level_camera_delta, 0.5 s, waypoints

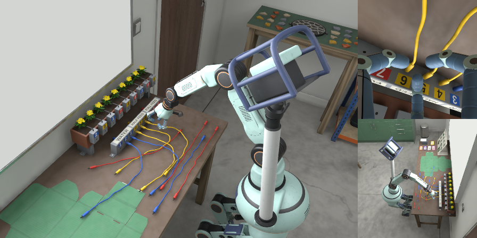R -25 1180 1323, -34 92 18, -46 0 -89, 27, tips 0 -22 133, 19 11 133, -18 11 132. Base. Camera 1228, 5 65 75, 100 -8 0

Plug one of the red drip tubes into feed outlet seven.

R585470498493562492499i500500500m500500500 B500500500
